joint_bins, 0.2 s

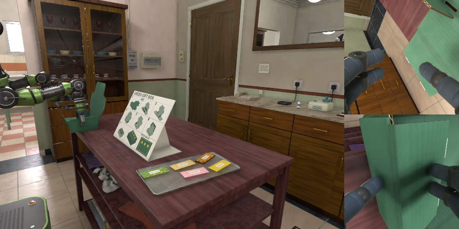R joints -10 3 99 -9 -99 -82, 488 -96 70, 6 52 -85, -4 85 52, 51, tips 0 -31 144, 12 39 145, -12 37 145. L joints -17 -19 125 -4 -91 46, 454 187 141, 75 30 -59, -47 -38 -79, 40, tips 0 29 145, 12 -28 147, -12 -28 147. Torso joints 694. Base. Camera 253 -1503 431, 54 81 -24, 84 -55 1

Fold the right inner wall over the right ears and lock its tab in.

128 128 128 128 128 128 73 128 128 128 128 128 128 128 128 128 133 132 130 142 129 171 80 128 128 128 128 128 128 128 128 128 128 128 128 128
